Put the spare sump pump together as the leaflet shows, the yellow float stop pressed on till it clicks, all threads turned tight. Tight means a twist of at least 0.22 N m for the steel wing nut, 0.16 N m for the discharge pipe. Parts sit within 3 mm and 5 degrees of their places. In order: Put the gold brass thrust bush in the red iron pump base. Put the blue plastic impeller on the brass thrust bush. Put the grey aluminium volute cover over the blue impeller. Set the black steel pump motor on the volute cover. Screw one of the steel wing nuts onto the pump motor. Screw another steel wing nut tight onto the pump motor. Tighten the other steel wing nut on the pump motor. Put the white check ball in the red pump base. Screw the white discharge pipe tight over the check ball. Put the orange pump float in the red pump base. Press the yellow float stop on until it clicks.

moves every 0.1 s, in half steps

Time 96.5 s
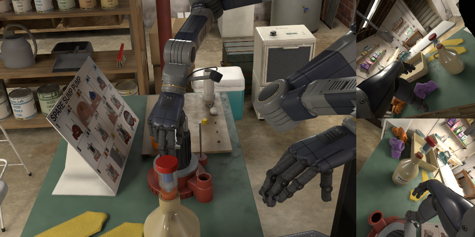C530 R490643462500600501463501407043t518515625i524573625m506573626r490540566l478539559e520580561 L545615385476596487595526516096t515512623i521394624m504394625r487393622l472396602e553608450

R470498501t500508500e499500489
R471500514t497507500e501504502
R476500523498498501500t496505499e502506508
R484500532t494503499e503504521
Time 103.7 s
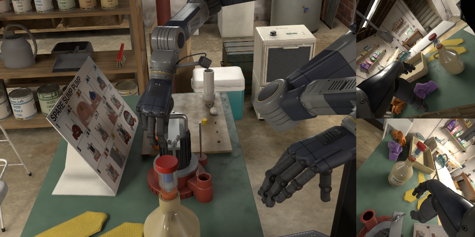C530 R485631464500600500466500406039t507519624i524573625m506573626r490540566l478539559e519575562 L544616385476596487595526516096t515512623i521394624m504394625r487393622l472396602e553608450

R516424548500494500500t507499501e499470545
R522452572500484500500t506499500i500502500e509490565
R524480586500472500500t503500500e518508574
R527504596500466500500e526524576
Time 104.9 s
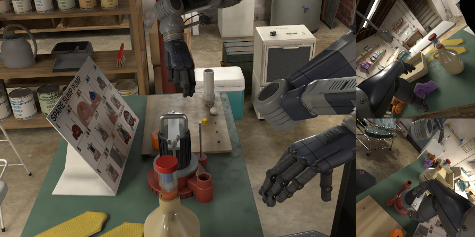C530 R501630522499600500526500403043t515518625i524576625m506576626r490540566l478539559e541584605 L545616385476596487595526516096t515512623i521394624m504394625r487393622l472396602e553608450

R530528603501468497500e544512536
R530530603502470499500e543508533
R530530603502470499500e544504532
R530528603502468499500e540502527
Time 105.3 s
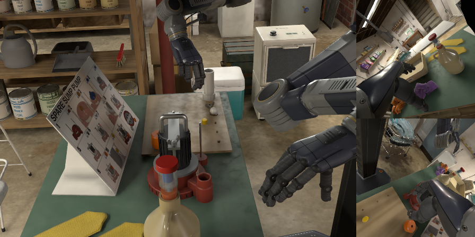C530 R507636544499600500547500412043t515518625i524576625m506576626r490540566l478539559e552586614 L545615385476596487595526516096t515512623i521394624m504394625r487393622l472396602e553608450

R531528605502468499500e536498525
R530528603502468499500e535496523
R530528603502470499500e532494520
R530530603502468499500e528492517
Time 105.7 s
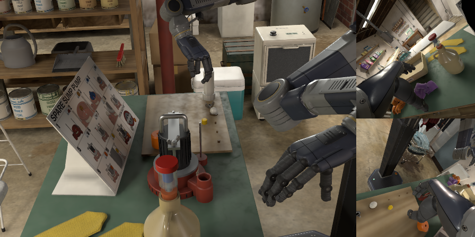C530 R514642567499600500566501425043t515518625i524576625m506576626r490540566l478539559e560585619 L545616385476596487595526516096t515512623i521394624m504394625r487393622l472396602e553608450

R530532603502466499500e525492515
R527536598502466499500e519492511
R525542588502464499500e510494506
R524554577502470499500e504506500
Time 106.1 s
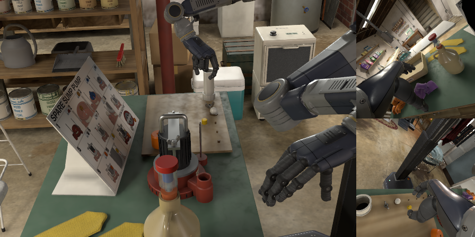C530 R519650588499600500583501445043t515518625i524576625m506576626r490540566l478539559e565584622 L545615385476596487595526516096t515512623i521394624m504394625r487393622l472396602e553608450

R521572566502484499500e507518497
R516586546e502528490
R508594521500500500500e490538480
R503586505e486538476
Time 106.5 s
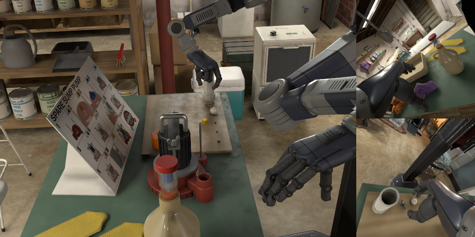C530 R522669599500600499587500450043t515518625i524576625m506576626r490540566l478539559e566590620 L545615385476596487595526516096t515512623i521394624m504394625r487393622l472396602e553609450

R502564499e485530478
R503538496
R504514498
hold
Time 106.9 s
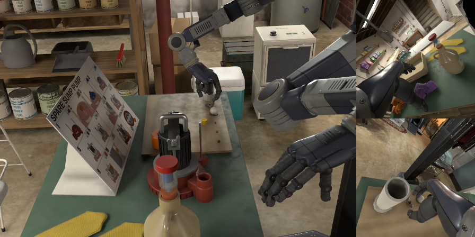C530 R522679599500600500587500450043t515518625i524576625m506576626r490540566l478539559e564594617 L545616385476596487595526516096t515512623i521394624m504394625r487393622l472396602e553608450

R502498499
hold
hold
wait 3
R503498496
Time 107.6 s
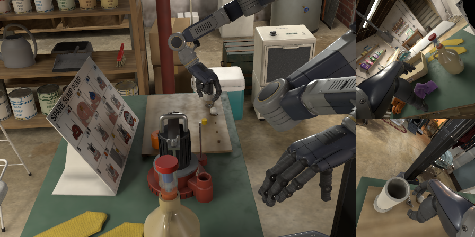C530 R522678599500600500587500450043t515518625i524576625m506576626r490540566l478539559e564594617 L545615385476596487595526516096t515512623i521394624m504394625r487393622l472396602e553608450

hold
R501498497
hold
hold
R509516496
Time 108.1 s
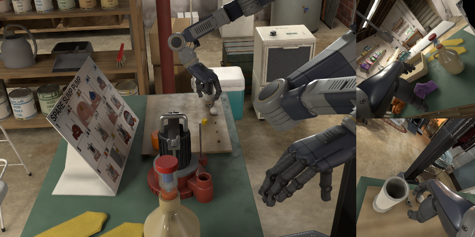C530 R522678598500600500587500450043t515518625i524576625m506576626r490540566l478539559e564594617 L545615385476596487595526516096t515512623i521394624m504394625r487393622l472396602e553608450

R512534492
R511538495
R505534497
R504520498
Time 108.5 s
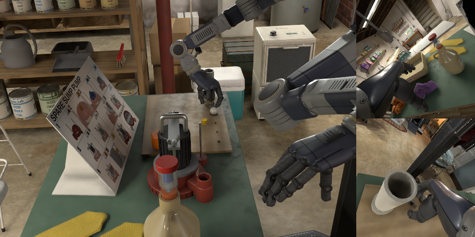C530 R524686598500600500587500450043t515518625i524576625m506576626r490540566l478539559e564598614 L545615385476596487595526516096t515512623i521394624m504394625r487393622l472396602e553608450

hold
hold
Rt500505500i500496500m500495500
Rt500506500i500495500m500494500
Ri500495500
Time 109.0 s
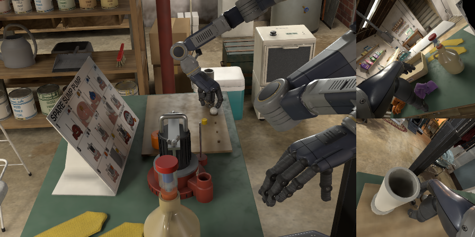C530 R524687597500600500587500450036t515521625i524573625m506572626r490540566l478539559e564599614 L545615385476596487595526516096t515512623i521394624m504394625r487393622l472396602e553608450

Rt500505500i500495500m500494500
Rt500505500i500495500m500494500
Ri500495500m500494500
Rt500505500i500495500m500494500
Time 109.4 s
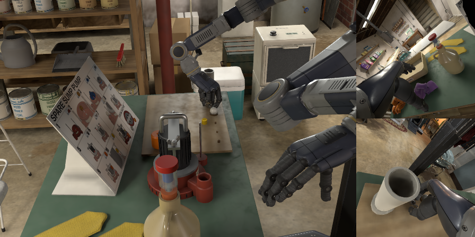C530 R524687597500600500587500450024t515527625i524567625m506565626r490540566l478539559e564599614 L545615385476596487595526516096t515512623i521394624m504394625r487393622l472396602e553608450

Rt500505500i500495500m500494500
Rt500505500i500495500m500494500
Rt500505500i500495500m500494500
Rt500505500i500494500m500494500
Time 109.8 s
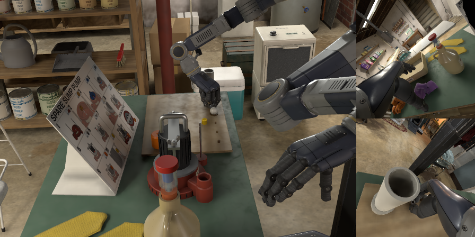C530 R524687597500600500587500450013t515532625i524561626m506558626r490540566l478539559e564599614 L545615385476596487595526516096t515512623i521394624m504394625r487393622l472396602e553608450

Rt500501500i500499500m500494500
Rt500503499i499498499m500498499
Rt501508498i499496499m500498498
Rt501513496i499494498m500497497r500500497l501500497
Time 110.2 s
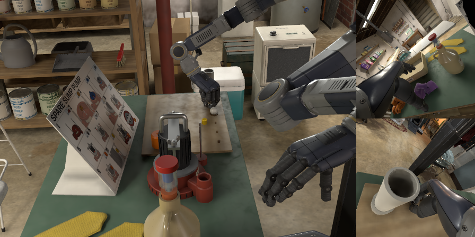C530 R524687597500600500587500450010t515532625i524560626m506556626r490540566l478539559e564599614 L545615385476596487595526516096t515512623i521394624m504394625r487393622l472396602e553608450

Rt501514496i499493498m500495497
Rr500500497
Ri499492497m499494498r500500497l501501497
hold
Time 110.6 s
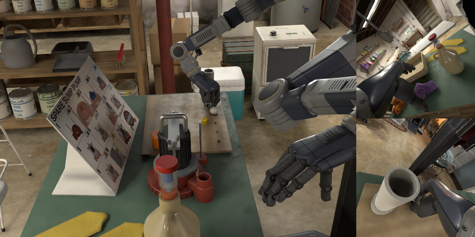C530 R524687597500600500587500450008t515534625i524559626m507555625r491540562l479539556e564599614 L545615385476596487595526516096t515512623i521394624m504394625r487393622l472396602e553608450

Rm499495498r500500497
Rm500498499r500500497l500500498
Re491494500
Re480478505
